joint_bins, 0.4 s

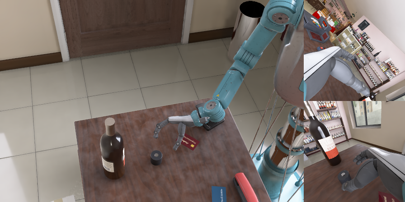R joints -14 11 12 90 -48 -47 146, 369 -511 982, 78 -22 -59, -27 -96 0, 76, tips 15 1 125, 21 93 125, 4 93 125. L joints 16 27 -7 114 84 -45 54, 471 115 1359, 2 -100 6, -100 -1 6, 96, tips 15 12 123, 21 -106 124, 4 -106 125. Torso joints 559. Camera 1190 -305 2272, -60 -20 -78, -35 94 3

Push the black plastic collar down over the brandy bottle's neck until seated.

152 130 128 84 111 145 147 174 128 133 128 128 122 128 128 122 128 128 128 128 128 128 128 128 255 128 128 128 128 128 128 128 128 128 128
